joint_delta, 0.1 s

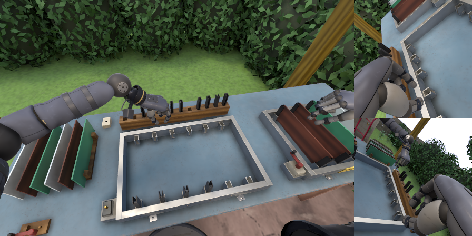R joints -3 62 34 76 124 -104 -76, 386 -501 275, 18 46 -87, 32 81 50, 10, tips 15 29 125, 15 64 126, 6 44 74, -10 40 66, -21 39 60. L joints 73 29 -81 89 95 -55 -34, 532 0 170, 2 -5 -100, -8 100 -5, 10, tips 15 -29 124, 15 -65 125, 7 -44 74, -10 -40 66, -21 -39 60. Torso joints 751. Base. Camera 127 -10 659, 64 -9 -76, -13 -99 0

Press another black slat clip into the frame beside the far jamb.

R500499500499500500499501t500499500i499500500m500500500r500500500l501500499 L515439500400495513438499t500500500i500501500m500500499r500500500l499500500 B500500500
